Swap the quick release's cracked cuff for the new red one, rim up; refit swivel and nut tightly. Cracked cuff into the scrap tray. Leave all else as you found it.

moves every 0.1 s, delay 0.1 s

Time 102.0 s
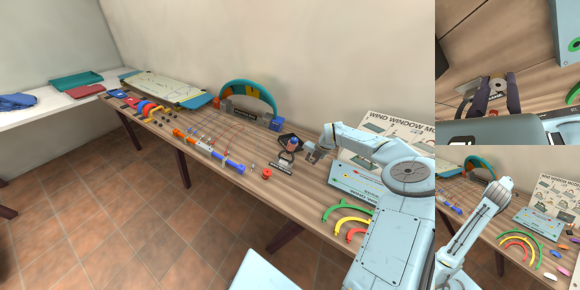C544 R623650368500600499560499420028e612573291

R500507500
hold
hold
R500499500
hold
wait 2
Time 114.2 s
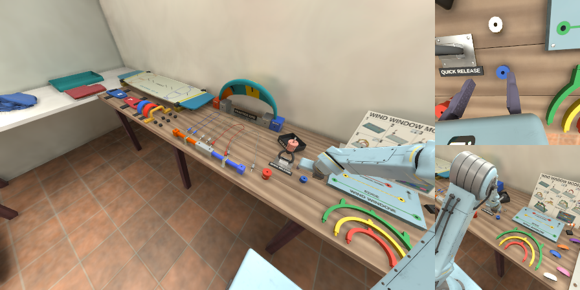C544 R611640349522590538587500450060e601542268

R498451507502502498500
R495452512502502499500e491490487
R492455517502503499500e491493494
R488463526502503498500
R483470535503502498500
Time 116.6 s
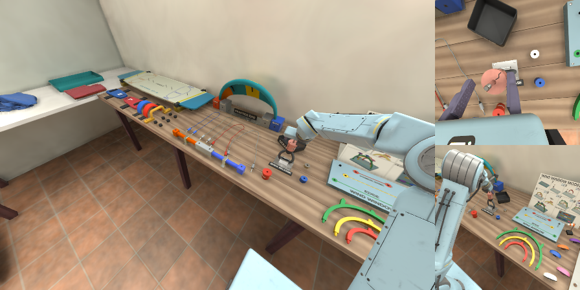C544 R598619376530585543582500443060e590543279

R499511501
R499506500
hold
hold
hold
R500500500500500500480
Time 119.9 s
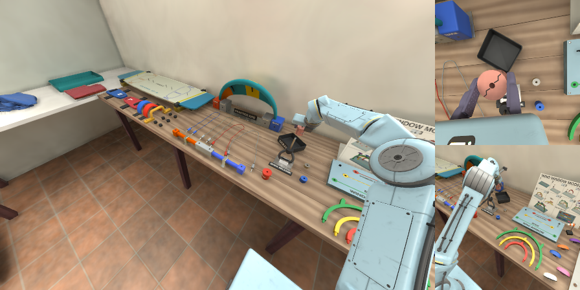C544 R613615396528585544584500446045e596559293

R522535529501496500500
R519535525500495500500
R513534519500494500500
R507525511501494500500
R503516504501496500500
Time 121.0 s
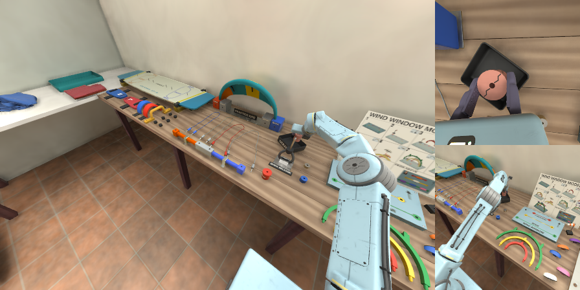C544 R624639411523585548590500456045e601585306

R500511500
R500520500
R500525500e506512501
R500522500
R500515499
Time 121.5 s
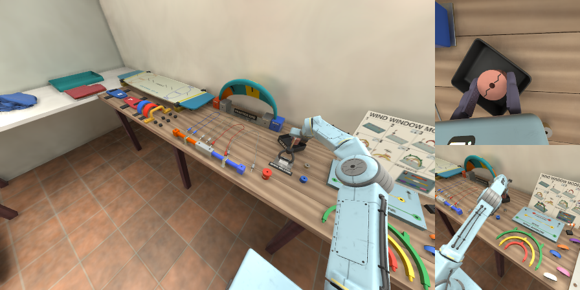C544 R624647411523585547590500456045e602588307

R499509500
R500507500
R500504500
hold
hold
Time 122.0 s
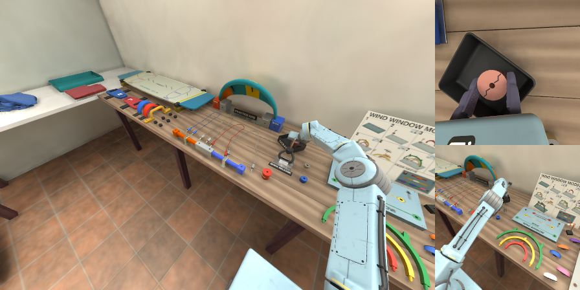C544 R624652411523585548590500456045e603591307

R500501500500500500514
R500500500
R502499499
R503497499
R502492499
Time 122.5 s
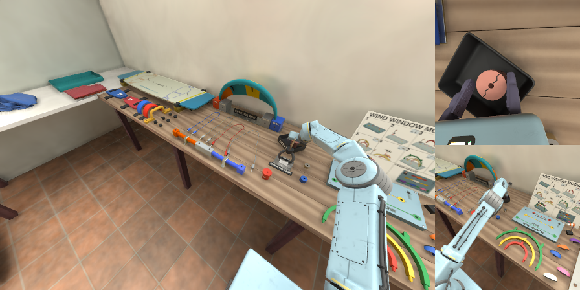C544 R625652411523585548590500456059e603590307

R500485500
R500474500500501500500
R500464500499503500500
R500455499499505500500
R499450498500507500500
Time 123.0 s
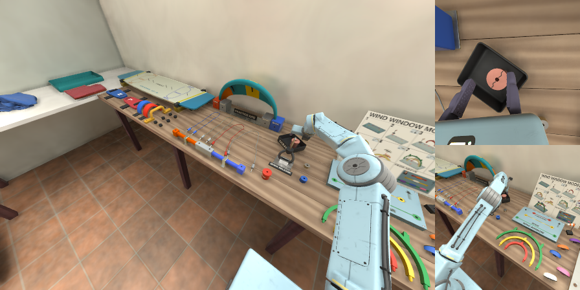C544 R625639410524585547588500453059e601586306

R495449493500508500500
R489451488499508500500
R481457481498506501500
R476464474498505501500e494460477
R471472468498505501500e495458471
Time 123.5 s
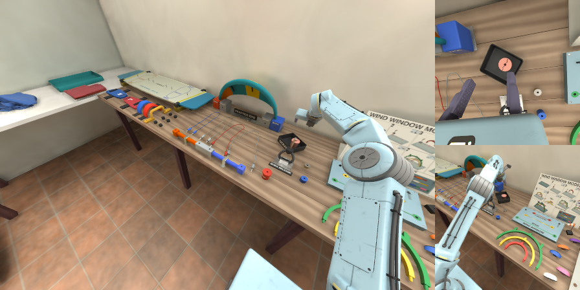C544 R619613404529586542582500442059e594571302

R466480466498504501500
R464487464498502502500
R463492462498501502500
R462498462497500502500
R462502463497500502500
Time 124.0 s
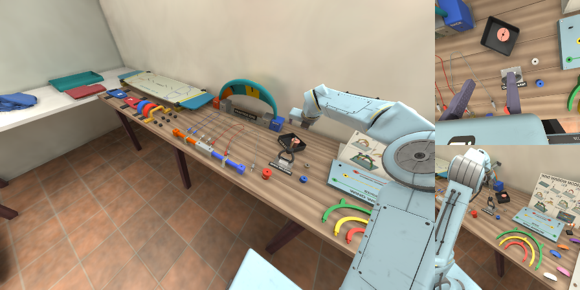C544 R600604384529588538579500438059e590548286

R462505463497499502500
R463509463497498502500
R464515464497497502500e492484479
R466521467498495502500
R470530471498493502500
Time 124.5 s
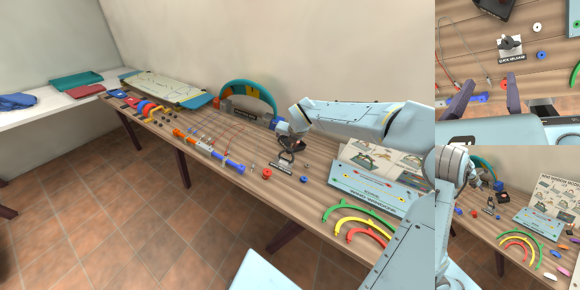C544 R579609364525590535581500442059e583536272

R474538475498491501500
R481545483498489501500
R488548489499488501500
R494547495500489501500
R497543498500490500500
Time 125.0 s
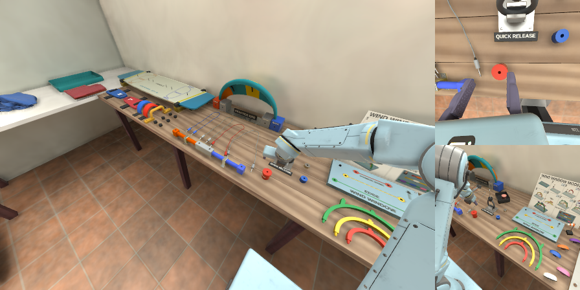C544 R569632354517592536591500458059e582536272

R499532500500494500500
R500519500
R500508500
hold
R500500500500499500500
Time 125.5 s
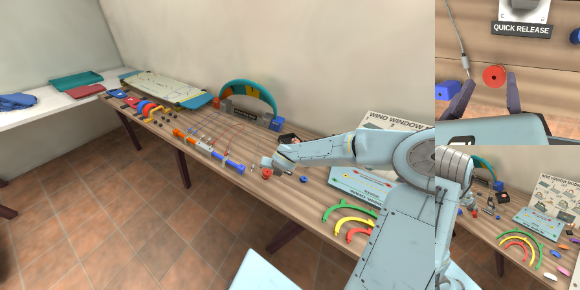C544 R568644354514592538594500465059e584541280

hold
hold
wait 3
R499505501
R498510502
R498515502
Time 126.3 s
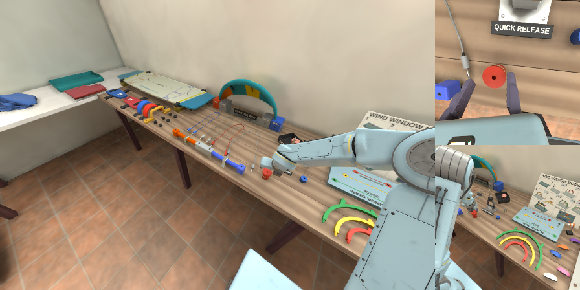C544 R568645354514592538594500466059e584541280

R498516501e502509511
R497515501
R498511501
R499506500
hold
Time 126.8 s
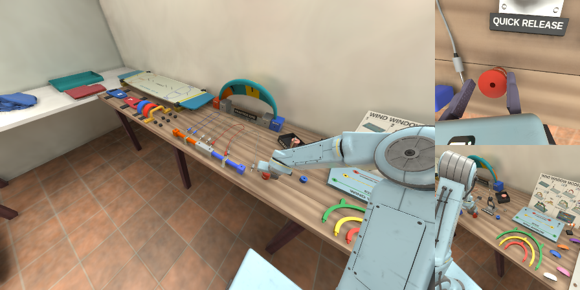C544 R567653355514592538594500465059e584546286

hold
hold
hold
R500500500500500500480
hold
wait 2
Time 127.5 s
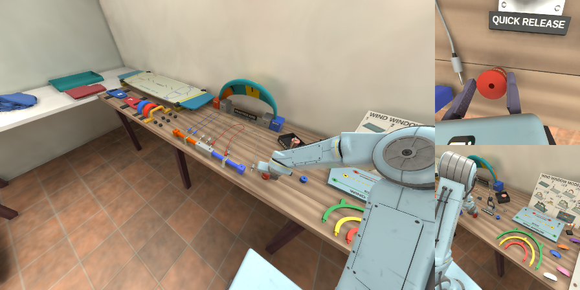C544 R567653355514592538594500465056e584546286

hold
hold
R500500500500500500492
hold
hold
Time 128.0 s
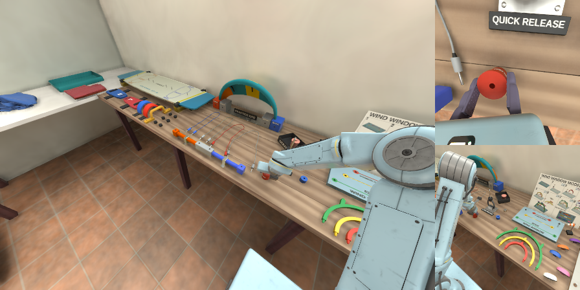C544 R567653355514592538594500465045e584546286

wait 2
R500493500
R501485501500501500500
R505473503500503500500
R511463507500505500500
R517457510500505500500
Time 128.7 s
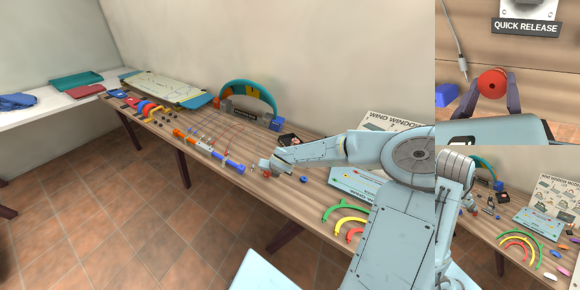C544 R568647355515592537593500464045e584543282

R523456514500505500500
R526457516500506500500
R526457516500506500500
R526457516500506500500
R527457517500506500500
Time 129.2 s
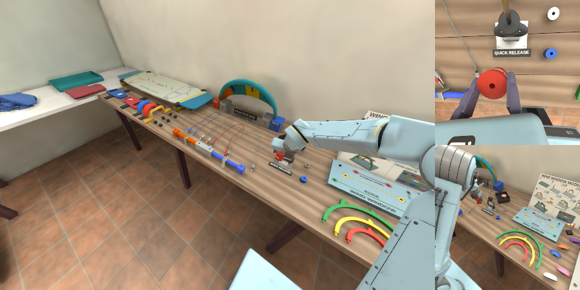C544 R580623363518592536589500454045e587538274

R525461516500506500500
R523465514500506499500
R517476510500504499500
R511487507500503500500
R505496503
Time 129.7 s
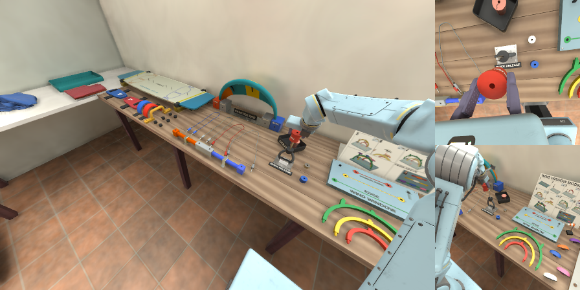C544 R592603370522592534584500445045e588539273

R501499501
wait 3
R500500500
hold
hold
R503501504
R505503509e506508507
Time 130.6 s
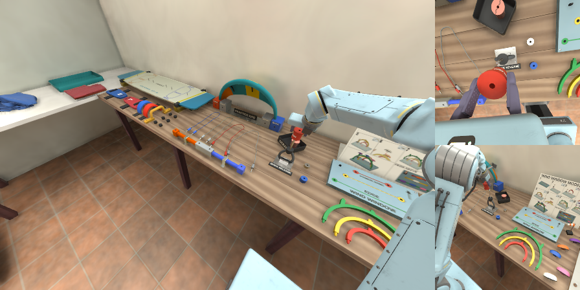C544 R594602371522592533583500444045e589539274

R507505512
R508506512
R506507508
R503507503
R500506500
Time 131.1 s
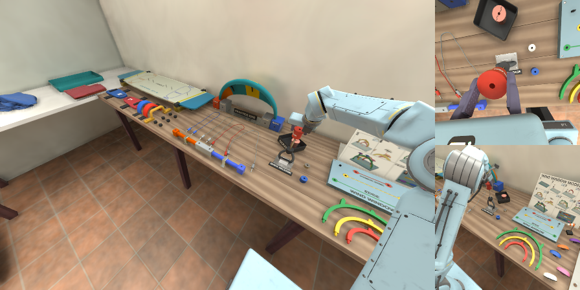C544 R597605376522592533583500444045e591543279

R500505500
R500503500
R500501500
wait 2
R500501500
R500503500
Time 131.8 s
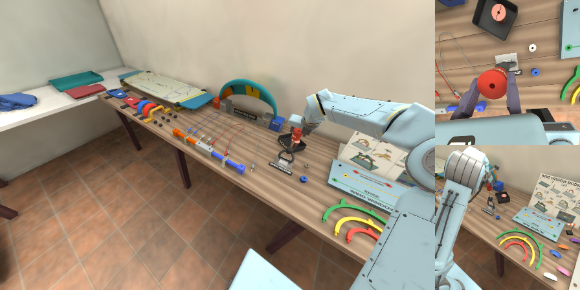C544 R597607376522592533583500444045e591544279

R500505500
R500506499
R500504499
R500504500
hold
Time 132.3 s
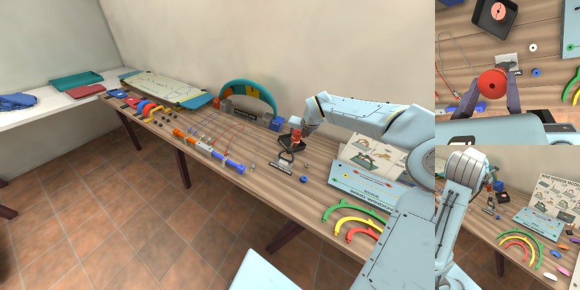C544 R597609376522592533583501444045e592544279

hold
hold
hold
R500505499
R500511499
R500516500
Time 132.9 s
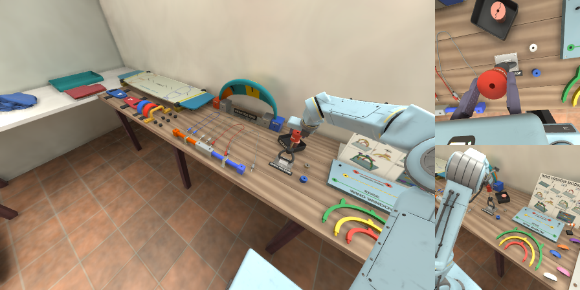C544 R597610376522592533583500444045e592545280

R500519501
R500520501
R500519500
R500516500
R500513500
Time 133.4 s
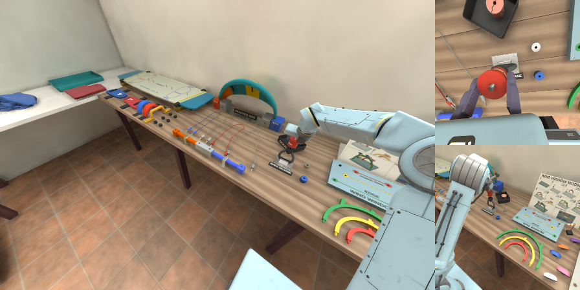C544 R597620376522592533583500444045e593547282

R500510500
R500508500
R500504500
hold
hold
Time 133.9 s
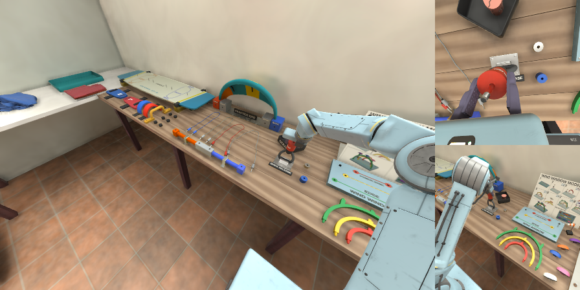C544 R597625376522592533583500444045e594548283

R500501500500500500514
R500500500
R501499500
R502496499
R502491499
R501485499
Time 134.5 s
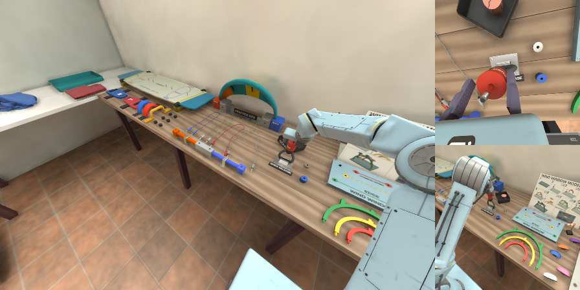C544 R598624376522592533583500444059e594548283

R500476500
R500469499
R503466493
R508470485500499499500
R515484471e506484470
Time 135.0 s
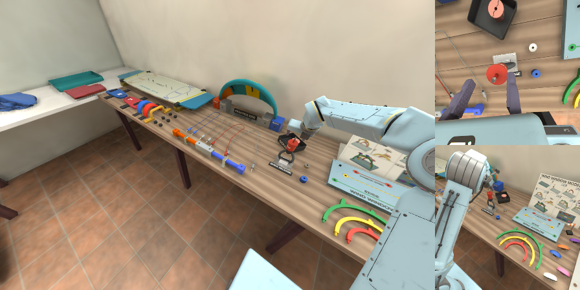C544 R598610375522592533583500444059e592544278

R520502459500499500500
R522517457
R519527461500499500500
R514538470
R510546479500499500500
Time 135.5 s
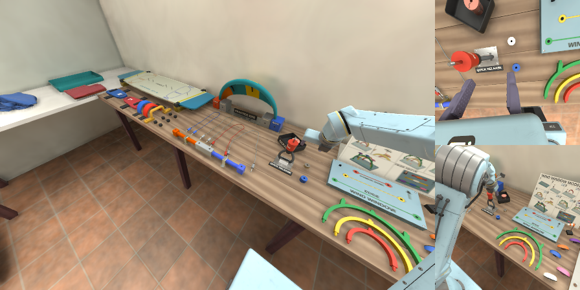C544 R608613355522591534584500446059e596536262

R506552488
R503552493
R501549497500499500500
R500545499
R500532500
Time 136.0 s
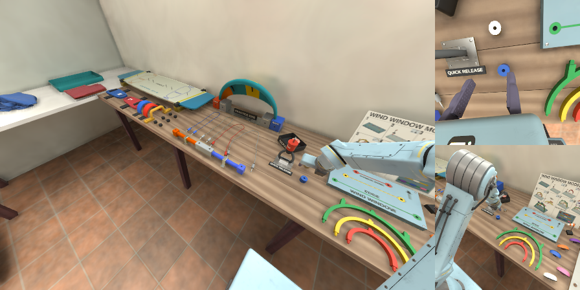C544 R611640349522591535585500447059e600541267

R500520500
R500508499501500500500
R500502500
hold
hold
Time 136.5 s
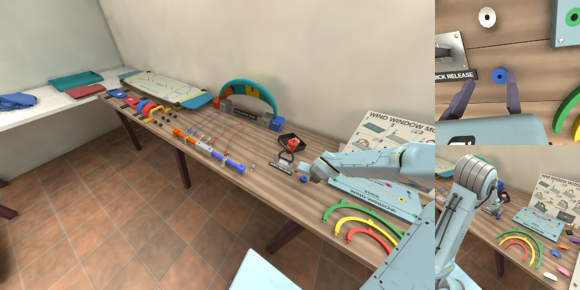C544 R611650349522591535585500447059e600545273

hold
hold
hold
R500505499500501500486
R500511499500502500500
R500515500500503500500
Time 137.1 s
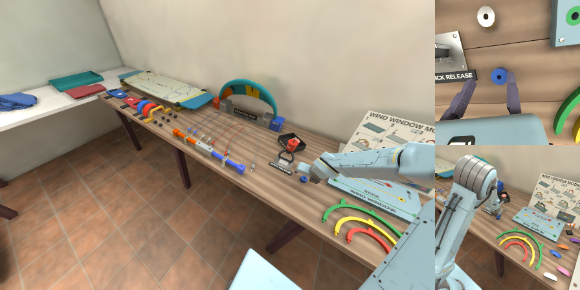C544 R611651348522591535584500446054e600545274

R499516500500503500500e501508511
R498515500
R498511501
R499506501
hold
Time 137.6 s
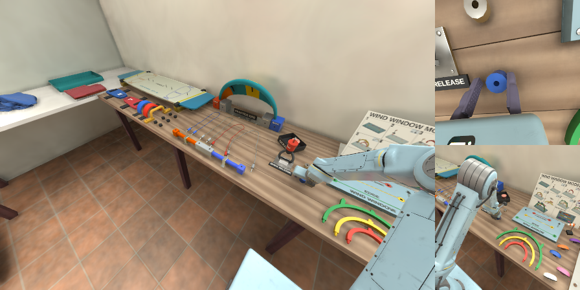C544 R611659349523591534583500444045e600549279

hold
R500500500500500500481
hold
hold
hold
hold
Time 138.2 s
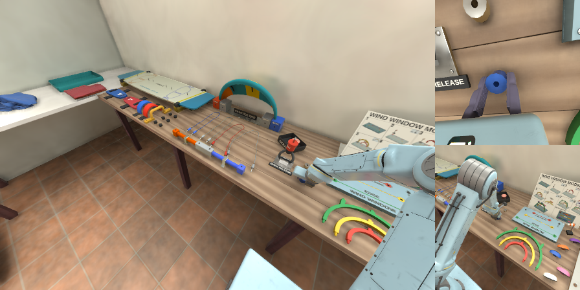C544 R611659349523591534583500444031e600549279

hold
R500500500500500500494
hold
hold
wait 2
R500495500
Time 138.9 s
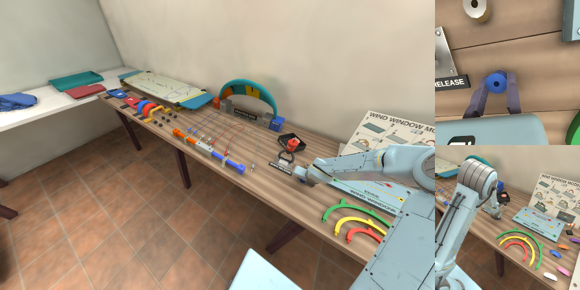C544 R611659349523591534583500444031e600549279

R500488500
R500477500500499500500
R500466501
R498458502500499500500
R497454505500499500500
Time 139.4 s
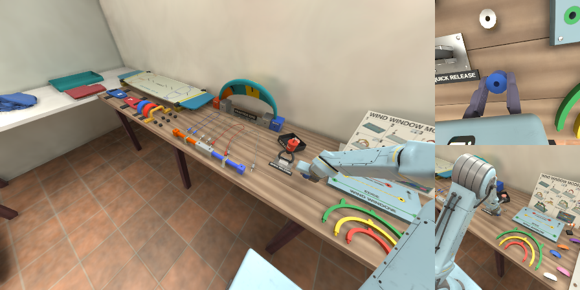C544 R611647349523591535583500445031e599544273

R494453508500498500500
R491455511
R487458517499498500500
R483461523
R479467527500499500500
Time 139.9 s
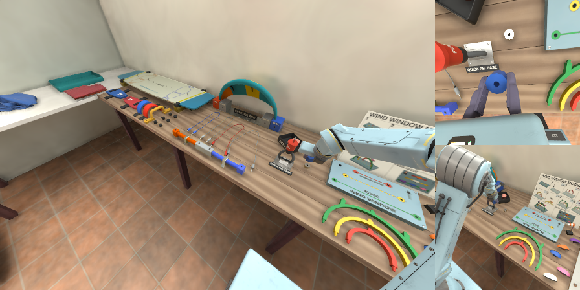C544 R606624354522591535585500447031e596537265

R476471530500498500500
R478476529
R480480525
R486488518501499499500
R491495512
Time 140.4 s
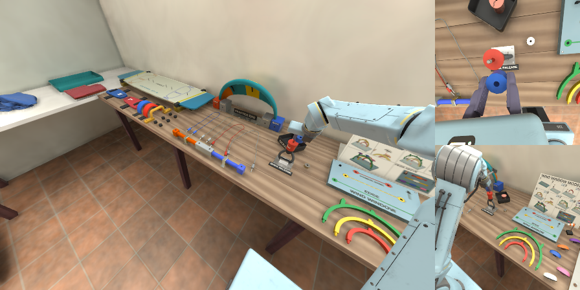C544 R594608370521591535586500449031e591539272

R496498505
hold
hold
hold
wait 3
R503501504
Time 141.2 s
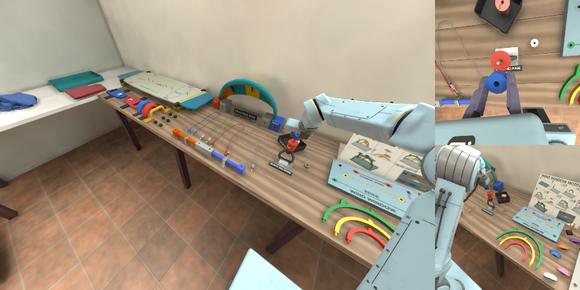C544 R592607372521591536586500450031e589540275

R505503509
R507505513
R507507513
R506507508
R503507503
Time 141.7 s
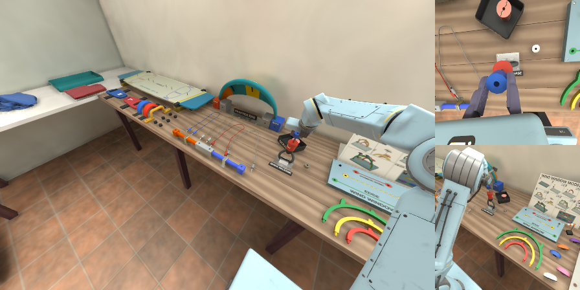C544 R595610377521591536586500450031e591543279

R500506500
R500506500
hold
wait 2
R499501500
R499503500
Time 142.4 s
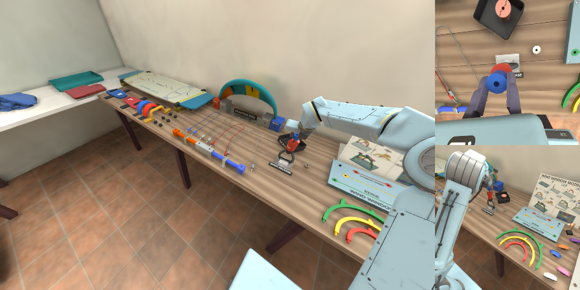C544 R596613377521591536586500450031e592545280

R499505500
R500507500
hold
R500502500
hold
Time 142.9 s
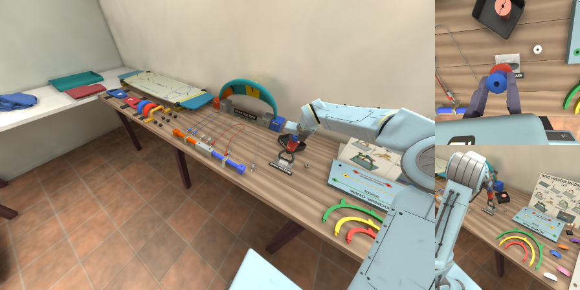C544 R595615377521591536586500450031e592545281

hold
R500503500e505503500
R500507500e505504501
R500508500
R500507500
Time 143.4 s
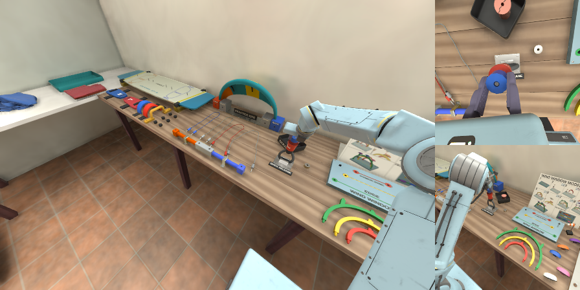C544 R595617377521591536586500450031e593546281

R500506500
R500506500
hold
hold
hold
R500501500500500500514
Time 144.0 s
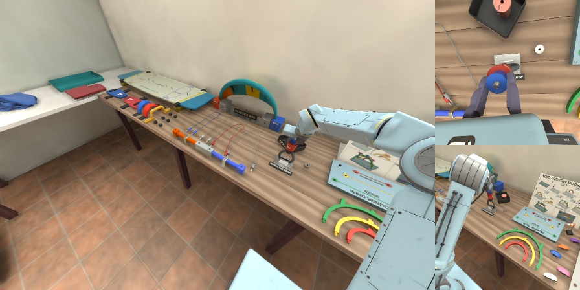C544 R595619377521591536586500450031e593547282

hold
R500500500
hold
R500500500
R502499499
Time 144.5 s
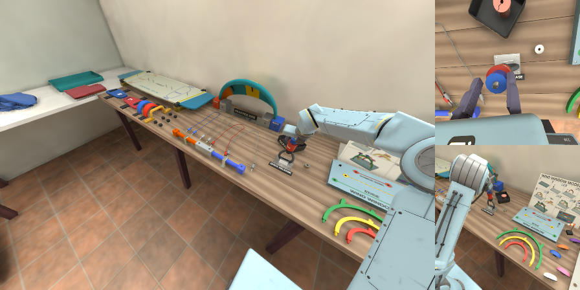C544 R595619377521591536586500450045e593547281

R503495499
R501490499
R500483500
R500474500499500501500
R509473497497503503500
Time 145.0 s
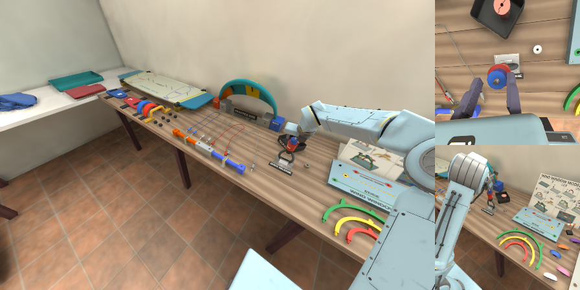C544 R596615377521591536586500450045e593545280

R524481492495507506500
R537494489494508507500
R543506488493508507500
R541518488493509507500
R534530489493509507500
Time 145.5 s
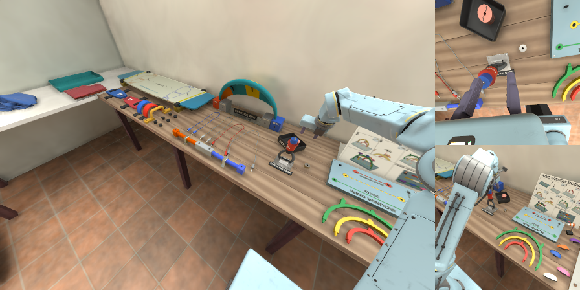C544 R608607373516595527581503442045e598547278

R526539491492510507500
R517545494492510506500
R510548495492509506500
R505548497493508505500
R503547498493508505500
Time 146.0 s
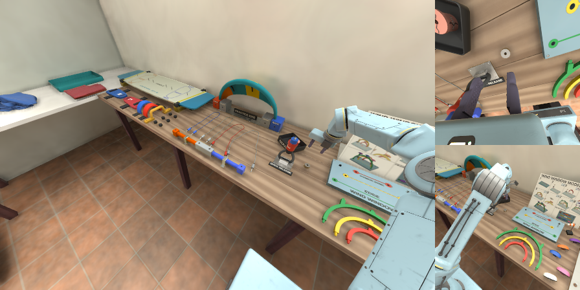C544 R623629368505599510568503426045e608559284

R500542498494507504500e510526514
R499533498496505503500
R499522500498502501500
R500512500
hold
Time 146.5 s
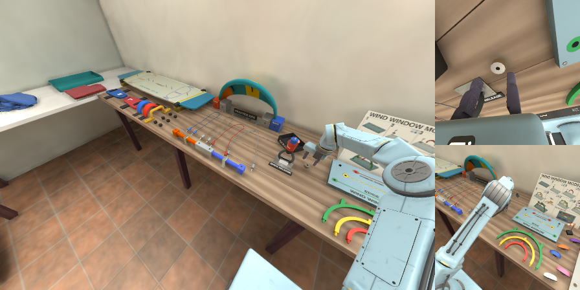C544 R623649367499600500559500419045e612571291

hold
hold
hold
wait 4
R499505501500500500496
R499510501
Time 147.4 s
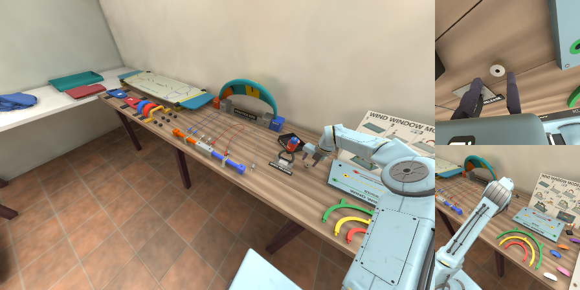C544 R623651367500600500559500420045e612571291

R499515502
R499516502
R498515502
R499511501
R500506500
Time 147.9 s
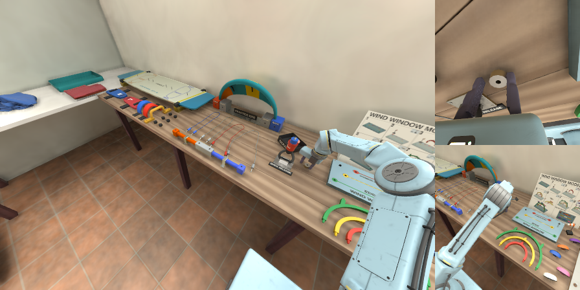C544 R622659368500600500559500420041e612575293

hold
hold
hold
R500500500500500500460
hold
hold
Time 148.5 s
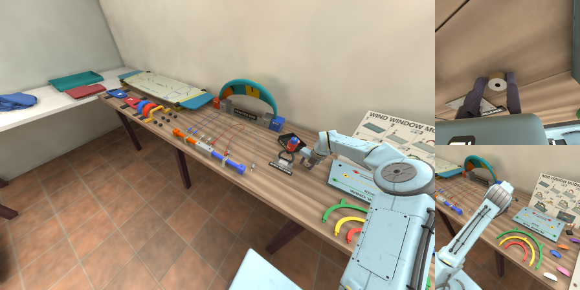C544 R623660368500600500559500420036e613576293

hold
hold
hold
hold
hold
R500494500
